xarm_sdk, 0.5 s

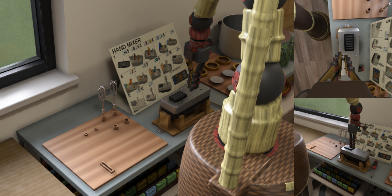R 435 -321 183, 0 1 -100, 100 -7 0, 8. Base. Camera -334 888 1038, 53 -64 -55, -75 -66 5
arm.set_servo_cartesian([434.9, -320.7, 182.8, 179.8, -0.4, 86.0])
arm.set_gripper_position(49)
base.move(0.0, 0.0, 0.0)

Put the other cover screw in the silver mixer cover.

arm.set_servo_cartesian([433.2, -324.3, 158.9, 179.9, 0.0, 86.0])
arm.set_gripper_position(35)
base.move(0.1, -0.1, 0.0)
